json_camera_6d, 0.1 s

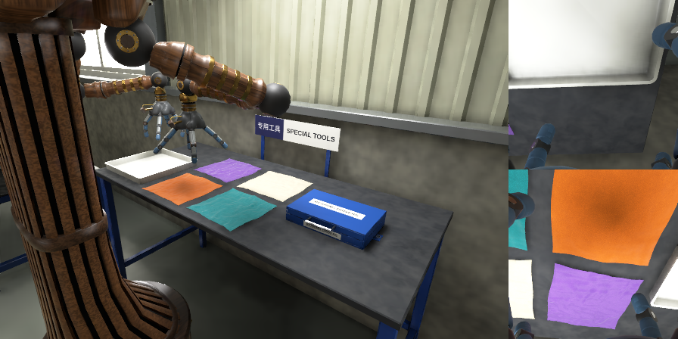R -268 -74 1342, -1 93 35, -28 -34 90, 168, tips 0 -94 179, 146 0 158, 0 93 179, -146 0 158. L -487 -193 1695, -1 93 36, -100 1 -6, 169, tips 0 95 179, 146 0 157, 0 -93 179, -146 0 157. Base. Camera 579, 1 -93 -36
{"right": {"position": [-0.268, -0.074, 1.342], "rotation": [-0.960, 0.093, -0.264, -0.280, -0.343, 0.897], "gripper": 0.168, "thumb": [0.000, -0.094, 0.179], "index": [0.146, 0.000, 0.158], "middle": [0.000, 0.093, 0.179], "ring": [-0.146, 0.000, 0.158]}, "left": {"position": [-0.487, -0.193, 1.695], "rotation": [0.057, 0.358, -0.932, -0.998, 0.014, -0.055], "gripper": 0.169, "thumb": [0.000, 0.095, 0.179], "index": [0.146, 0.000, 0.157], "middle": [0.000, -0.093, 0.179], "ring": [-0.146, 0.000, 0.157]}, "base": [0.000, 0.000, 0.000]}

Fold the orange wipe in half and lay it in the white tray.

{"right": {"position": [-0.266, -0.066, 1.339], "rotation": [-0.975, 0.071, -0.209, -0.221, -0.346, 0.912], "gripper": 0.153, "thumb": [0.000, -0.089, 0.179], "index": [0.146, 0.000, 0.158], "middle": [0.000, 0.081, 0.179], "ring": [-0.145, 0.000, 0.158]}, "left": {"position": [-0.481, -0.180, 1.674], "rotation": [0.161, 0.354, -0.921, -0.987, 0.051, -0.153], "gripper": 0.154, "thumb": [0.000, 0.090, 0.179], "index": [0.145, 0.000, 0.158], "middle": [0.000, -0.081, 0.179], "ring": [-0.146, 0.000, 0.158]}, "base": [0.000, 0.000, 0.000]}
